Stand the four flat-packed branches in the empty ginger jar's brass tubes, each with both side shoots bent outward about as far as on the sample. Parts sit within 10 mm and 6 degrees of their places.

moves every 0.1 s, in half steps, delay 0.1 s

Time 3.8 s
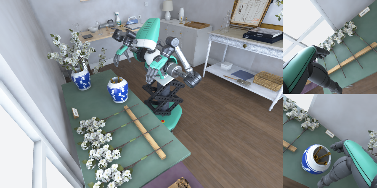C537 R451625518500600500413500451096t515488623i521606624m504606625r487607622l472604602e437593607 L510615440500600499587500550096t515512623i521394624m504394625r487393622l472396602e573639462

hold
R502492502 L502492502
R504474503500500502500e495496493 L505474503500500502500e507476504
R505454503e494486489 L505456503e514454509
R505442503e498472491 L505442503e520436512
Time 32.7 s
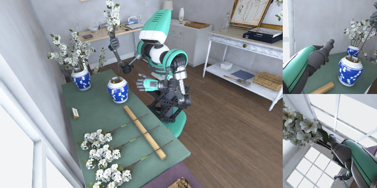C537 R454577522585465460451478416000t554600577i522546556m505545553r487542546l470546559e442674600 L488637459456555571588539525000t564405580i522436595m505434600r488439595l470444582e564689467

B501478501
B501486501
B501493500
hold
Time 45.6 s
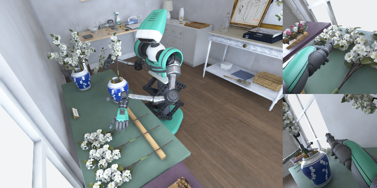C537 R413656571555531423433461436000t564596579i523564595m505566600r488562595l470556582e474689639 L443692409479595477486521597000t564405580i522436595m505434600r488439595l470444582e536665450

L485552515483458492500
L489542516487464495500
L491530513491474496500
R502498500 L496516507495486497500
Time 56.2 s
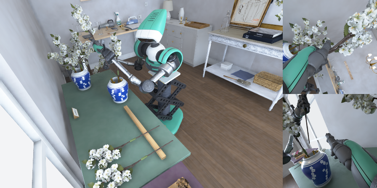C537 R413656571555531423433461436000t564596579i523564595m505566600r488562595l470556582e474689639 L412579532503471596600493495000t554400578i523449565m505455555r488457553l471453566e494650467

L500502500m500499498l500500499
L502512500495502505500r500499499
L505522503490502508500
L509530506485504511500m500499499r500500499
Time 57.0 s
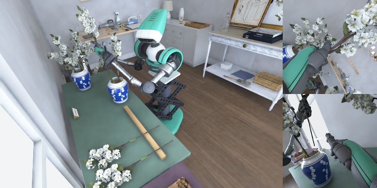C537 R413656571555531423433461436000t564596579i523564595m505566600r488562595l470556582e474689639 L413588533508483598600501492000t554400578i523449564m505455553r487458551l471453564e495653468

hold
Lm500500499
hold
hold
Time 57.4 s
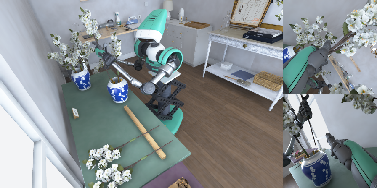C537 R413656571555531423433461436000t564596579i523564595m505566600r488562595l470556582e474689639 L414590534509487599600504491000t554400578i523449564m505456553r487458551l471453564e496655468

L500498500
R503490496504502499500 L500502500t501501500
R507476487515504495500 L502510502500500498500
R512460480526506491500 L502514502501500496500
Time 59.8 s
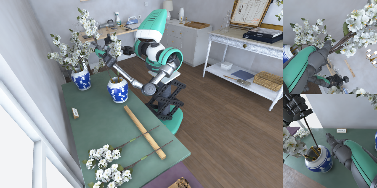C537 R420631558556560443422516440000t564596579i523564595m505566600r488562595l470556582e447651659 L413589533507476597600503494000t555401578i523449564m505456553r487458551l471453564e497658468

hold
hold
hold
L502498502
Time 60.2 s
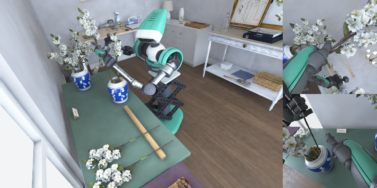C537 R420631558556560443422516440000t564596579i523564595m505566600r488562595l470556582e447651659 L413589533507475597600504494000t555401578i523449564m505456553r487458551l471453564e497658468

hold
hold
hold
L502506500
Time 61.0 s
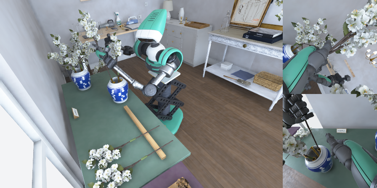C537 R420631558556560443422516440000t564596579i523564595m505566600r488562595l470556582e447651659 L414593533507475597600504494000t555401578i523449564m505456553r487458551l471453564e498660468

L506520499
L506526499
L509538498
L511550498
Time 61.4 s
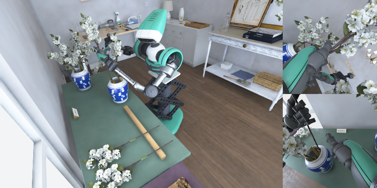C537 R420631558556560443422516440000t564596579i523564595m505566600r488562595l470556582e447651659 L415598533507475597600504494000t555401578i523449564m505456553r487458551l471453564e501663469

L513558497
L513564497
L513566495
L513566497500500500500
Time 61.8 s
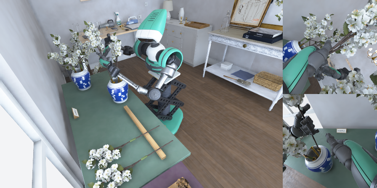C537 R420631558556560443422516440000t564596579i523564595m505566600r488562595l470556582e447651659 L417611532507475597600504494000t555401578i523449564m505456553r487458551l471453564e507671470

L513566497
L513566497
L513568498
L513564498
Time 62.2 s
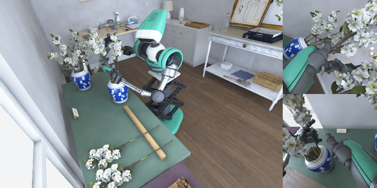C537 R420631558556560443422516440000t564596579i523564595m505566600r488562595l470556582e447651659 L420624531507475597600503494000t556401578i522449564m505456553r487458551l471453564e513678473

L513558498t503501501
L510544500t506502501
L506522501t508504502
hold
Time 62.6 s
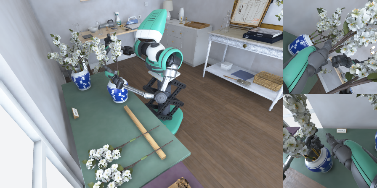C537 R420631558556560443422516440000t564596579i523564595m505566600r488562595l470556582e447651659 L421635530507476597600503494000t559401578i522449564m505456553r487458551l471453564e519684476

hold
hold
Lt502501501i500502508m500502510r501502510l500498505
Li500489530m500494536r501495534l499491519
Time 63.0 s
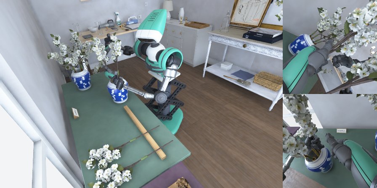C537 R420631558556560443422516440000t564596579i523564595m505566600r488562595l470556582e447651659 L422635530507475597600503493000t562403579i522449564m505456553r487458551l471452564e520684476

Lt502501501i500478537m499467555r499468552l498481525
Li501469531m499458547r499464544l498482520
Lt501501501
Lm500486505r499487505l499494502
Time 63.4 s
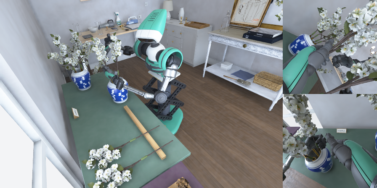C537 R420631558556560443422516440000t564596579i523564595m505566600r488562595l470556582e447651659 L422635530507475597600503493000t564403579i523427603m504426609r487431603l469435590e520684476

Lt501502501i500496501m500495501r499494501
hold
R502502502 L502498500t501501501i499508496m500508495r501507495l501507497
R503510517491498504500 L497504477t501501501i499513493m500514492r501513492l502511494
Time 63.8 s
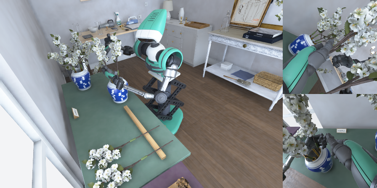C537 R420631558556560443422516440000t564596579i523564595m505566600r488562595l470556582e447651659 L421636530507475597600503493000t564404579i523420605m504417611r486422606l468432591e520684476

R502520531484498509500 L490510449i500513493m500514492r501513492l502510493
R500528541477498512500 L483518423i500503498m500503498r500503498l500502498
R499530543477498514500 L484520409t499499500i500502498m500503498r500502498l500502498
R501530543477498514500 L504518393500498500500t497498499i500502498m500503498r500502498
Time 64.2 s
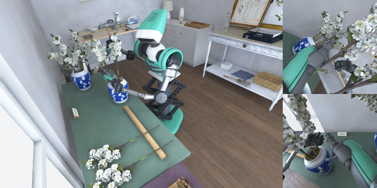C537 R420635564553556436422504438000t564596579i523564595m505566600r488562595l470556582e453664656 L419638519507475597600503493000t565405580i523432598m504430604r488435598l470441585e519683475

R501530543477498514500 L528516383496494497500t497499499m500503498r500502498
R501530543477498512500 L541522380488484487500t499500500i500502498m500502498r500502498l500502498e565484442
R501530543477498512500 L543530380480474479500t502501500i500502499r500502499
R501530543477498512500 L542536386475466472500i500502499
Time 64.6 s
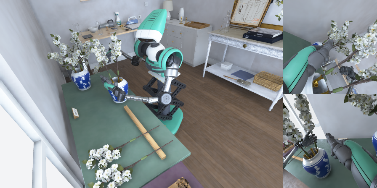C537 R420641572549549428422486438000t564596579i523564595m505566600r488562595l470556582e467680650 L424643495498480598600497501000t562403580i523434596m505433601r487437596l470444583e526681468

R501530543477496514500 L539540392473462470500
R502528541479496512500 L538540395472462470500
R501526537482498510500 L535540399472462470500
R499516522486498507500 L535540401472462470500
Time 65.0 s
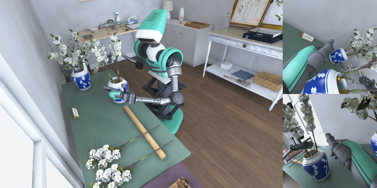C537 R420646581546541421425470441000t564596579i523564595m505566600r488562595l470556582e479688642 L432652473470503595593480530000t564404580i523436595m505434600r488438595l470444582e545674456

R500506508 L536540403472462470500
L534540405472462470500e568428467
L533540409472462470500
L531542410472462470500
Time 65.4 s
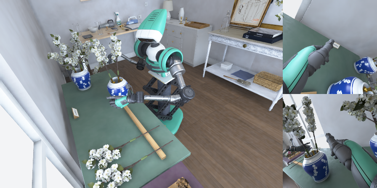C537 R420648583546538420427465442000t564596579i523564595m505566600r488562595l470556582e482690640 L438661452449529581576470558000t564404580i523436595m505434600r488438595l470444582e561661448

L530542412472462470500
L528542416472462470500
L525540417472462470500
L525540419472462470500
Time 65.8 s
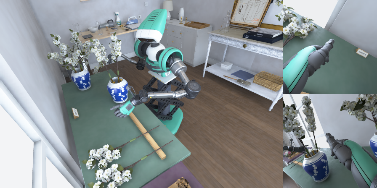C537 R420648583546538420426466442000t564596579i523564595m505566600r488562595l470556582e482690640 L444670433439555557550471581000t564404580i523436595m505434600r488438595l470444582e568649445

L522542421472460468500
L522542423472460468500
L519544426472460470500
L517544428472462470500
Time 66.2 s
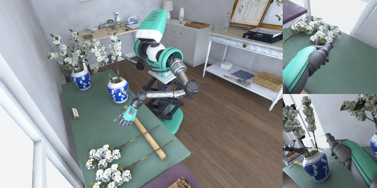C537 R420648583546538420426466442000t564596579i523564595m505566600r488562595l470556582e482690640 L449679416441576528520480596000t564404580i523436595m505434600r488438595l470444582e566648444

L515544429472462468500
L514546431472462468500
L513548435472460468500
L513548437472460468500
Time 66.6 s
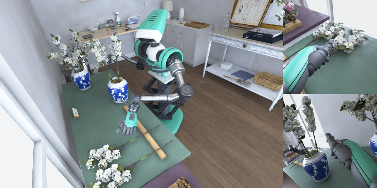C537 R420648582546539420426466442000t564596579i523564595m505566600r488562595l470556582e481690640 L453689400456590497491499600000t564404580i523436595m505434600r488438595l470444582e557654444

L512546439472462470500
L509544447473464470500
L507542455477468473500
L505536464480472478500
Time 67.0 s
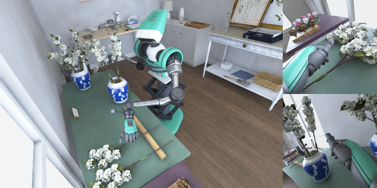C537 R420648582546539420426466442000t564596579i523564595m505566600r488562595l470556582e481690640 L457697386479593471467521592000t564404580i523436595m505434600r488438595l470444582e543660446

L504528472483478482500
L501516486490488488500
L501506496
hold
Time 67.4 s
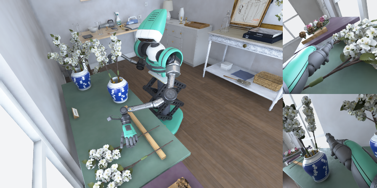C537 R420648582546538420426466442000t564596579i523564595m505566600r488562595l470556582e481690640 L459702381494592461458534585000t564404580i523436595m505434600r488438595l470444582e532662449

hold
L502520502
L504538503
L504546503
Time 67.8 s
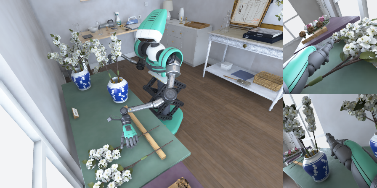C537 R420648583546538420427466442000t564596579i523564595m505566600r488562595l470556582e481690640 L459705381494592461459534585000t564404580i523436595m505434600r488438595l470444582e532662449

L500538500
L500528500
L497518504e496500501
L493508513
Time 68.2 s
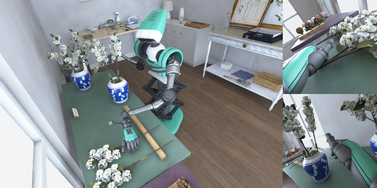C537 R420648582546538420426466442000t564596579i523564595m505566600r488562595l470556582e481690640 L459712381494592461459534585000t564404580i523436595m505434600r488438595l470444582e531665451

L487506526
L480506537
L477506540m501501500
L480504537
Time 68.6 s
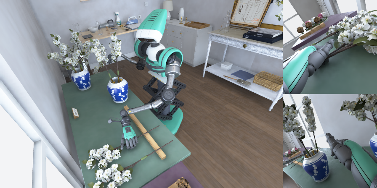C537 R420648583546538420427466442000t564596579i523564595m505566600r488562595l470556582e481690640 L457712386494592460459534584000t564404580i523436595m505433600r487438595l470444582e530665452

L485502525
L491500514r500501501
L496498507
L500498502
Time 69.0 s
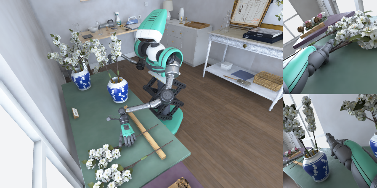C537 R420648583546538420426466442000t564596579i523564595m505566600r488562595l470556582e481690640 L454712390494592461459534585000t564404580i523436595m506434600r487438595l470444582e528666453

L500498500r500501500
hold
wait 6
Li500507490m499508489r500507489l501506491
hold
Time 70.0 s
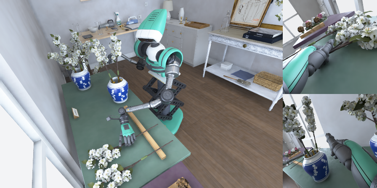C537 R420648582546538420427466442000t564596579i523564595m505566600r488562595l470556582e481690640 L454711390494592461459534585000t564404580i523436595m505434600r487439595l470444582e528666453

Li500503497m500508489r501507489l501505491
Li500496506m501507489r501506489l500504491
L500498500m501507488r501506489l500504491
Lm500506488r500506488l500500501
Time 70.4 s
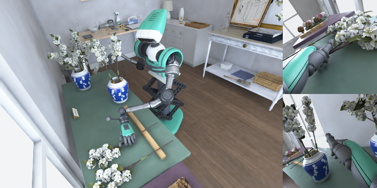C537 R420648582546538420426466442000t564596579i523564595m505566600r488562595l470556582e481690640 L454712390494592461459534585000t564404580i523439592m505445584r488449579l471452569e528666453

Lm500505487r499505488
Li500501498m499500500r499500500l500499500
Lt499500500i500502498m500499500r499500500l500500499
Lt497499500i500502497m500500499r501500500
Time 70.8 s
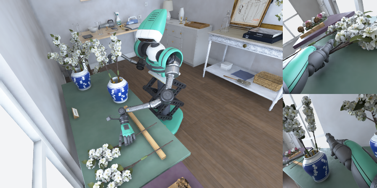C537 R420648582546538420426466442000t564596579i523564595m505566600r488562595l470556582e481690640 L454711390494592461459534585000t564404580i523438593m505450574r487453570l471452569e528666453

Lt496498499i500502498m500500499r501500500l500500499
Lt495498499i500502498r501500500l500500499
L500492500500498502500t495498499i500502498m500500499r500500499
L498480500501496506500t495498499
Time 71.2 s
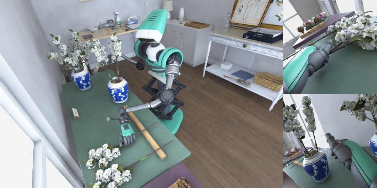C537 R420648582546538420426466442000t564596579i523564595m505566600r488562595l470556582e481690640 L454711390494592461459534585000t559402579i523440590m505450574r488453571l471452568e528666453

L498470500502494511500t496498499
L498468500502492511500i500501499m500500499r500500499
L498468500502492511500i500502498
L496468499502492511500i500502497l500500499
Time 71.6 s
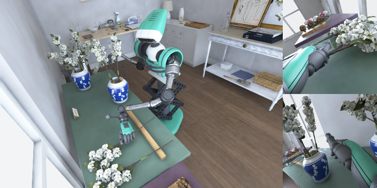C537 R420648582546538420427466442000t564596579i523564595m505566600r488562595l470556582e481690640 L453706390490592461453530583000t555400578i523442589m505450572r488453568l471452568e529665452

L496466499502492513500i500502497m500500499
L496462501503492513500i500502497r500500499e502488492
L497452505503492515500i500502497m500500499l500500499e506486489
L496440509504494519500t499500500i500502497m500500499
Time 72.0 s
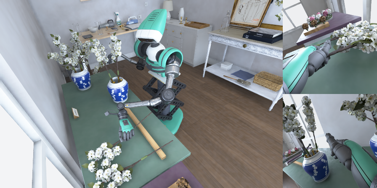C537 R420648582546538420426466442000t564596579i523564595m505566600r488562595l470556582e481690640 L452699390484591462446524581000t555400578i523445586m505450571r488453568l471452567e529664451

L498430522505500526500m500500497r500500498
L497416536506508530500i500502497l500500499
L499408555506518532500
L500400569505528534500m500500498r500500498e565486483
